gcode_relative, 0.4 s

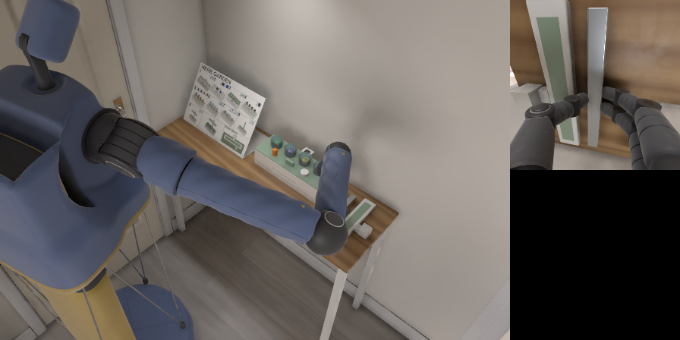R 609 -696 30, 13 -20 -97, 28 95 -16, 19, tips 0 -22 176, 15 20 178, -15 20 178. Base. Camera -536 -935 1441, 61 32 -72, 47 -88 0

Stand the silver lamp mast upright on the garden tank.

G91 G1 X0.3 Y0.5 Z12.0 A0.1 B-1.0 C-1.0 S3.4
M100 (thumb) 0.0 8.5 -5.2
M100 (index) 0.0 -7.1 -3.3
M100 (middle) 0.0 -7.7 -3.4
